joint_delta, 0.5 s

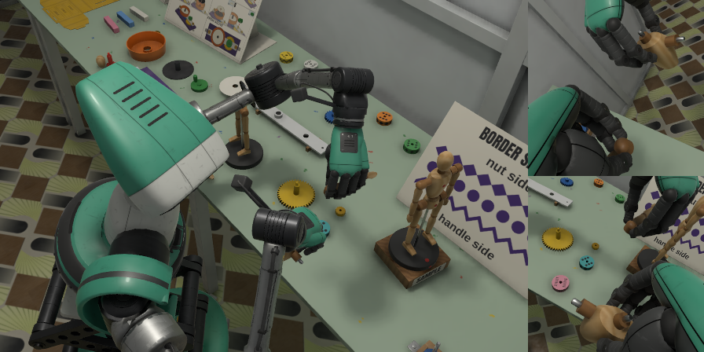R joints 107 50 -36 116 112 -101 36, 392 -117 292, -25 14 -96, 71 69 -9, 29, tips 15 23 124, 22 67 126, 4 68 125, -12 61 122, -28 63 109. L joints 126 27 -66 81 122 -92 -19, 487 10 303, -11 2 -99, -5 100 2, 9, tips 15 -33 124, 20 -61 126, 4 -55 125, -13 -51 121, -28 -53 109. Torso joints 106. Base. Camera 362 -709 1126, -1 67 -74, 100 1 0

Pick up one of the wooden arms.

R501499500500500499501485t504535487i499477491m501488495r500498499 L606636494512510466883491t502481493i500515494m500504498r500500500 B500500500
